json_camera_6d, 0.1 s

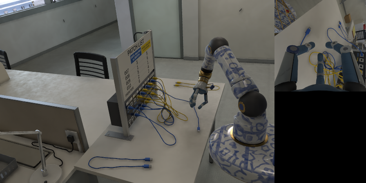R 346 82 1501, -35 90 -27, -93 -35 4, 35, tips 0 -25 147, 22 13 147, -22 13 147. Base. Camera 938, -12 -87 -47
{"arm": {"position": [0.346, 0.082, 1.501], "rotation": [0.061, -0.263, -0.963, -0.934, -0.355, 0.038], "gripper": 0.035, "thumb": [0.000, -0.025, 0.147], "index": [0.022, 0.013, 0.147], "middle": [-0.022, 0.013, 0.147]}, "base": [0.000, 0.000, 0.000]}

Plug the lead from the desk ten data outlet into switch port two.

{"arm": {"position": [0.372, 0.115, 1.488], "rotation": [0.221, -0.304, -0.927, -0.959, -0.242, -0.149], "gripper": 0.035, "thumb": [0.000, -0.025, 0.147], "index": [0.022, 0.013, 0.147], "middle": [-0.022, 0.013, 0.147]}, "base": [0.000, 0.000, 0.000]}
